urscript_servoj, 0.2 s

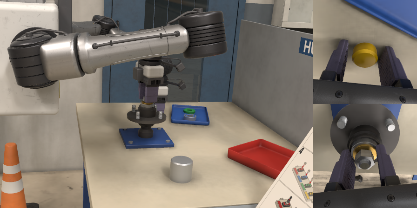R joints 103 14 -99 119 98 -79 90, 357 26 142, 0 0 -100, 24 -97 0, 34. L joints 90 58 -109 114 82 -73 57, 457 296 13, 0 0 -100, 0 -100 0, 48. Torso joints 288. Base. Camera 89 -1163 471, 23 93 -28, 97 -23 6
servoj([1.7928, 0.2369, -1.7276, 2.0808, 1.7090, -1.3756, 1.5668]) # right
rq_move(163) # right
servoj([1.5747, 1.0185, -1.9053, 1.9883, 1.4342, -1.2683, 0.9907]) # left
rq_move(125) # left
set_torso([0.288])
set_base([0.000, 0.000, 0.0000])

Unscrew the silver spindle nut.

servoj([1.8245, 0.2315, -1.7586, 2.0809, 1.7263, -1.3405, 2.0679]) # right
